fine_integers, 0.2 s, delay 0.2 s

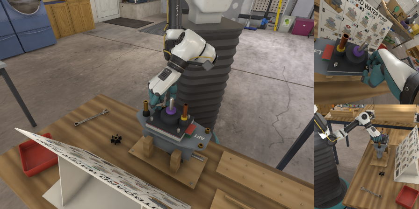R 443 -341 191, 0 0 -100, 37 -93 0, 8, tips 18 29 107, 18 62 108, 7 43 73, -9 40 64, -22 39 58. Base. Camera 891 -466 562, -77 18 -61, 22 98 1
44339,-34119,19080,-30858,-5869,-59,840,1768,2905,10675,1814,6172,10771,673,4318,7263,-942,3996,6396,-2198,3945,5794,0,0,0

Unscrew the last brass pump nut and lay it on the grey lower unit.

44359,-34085,19115,-31428,-2071,-30,0,1808,3416,10496,1911,5608,10635,573,4317,7463,-1041,3995,6593,-2102,3948,5959,0,-21,-1
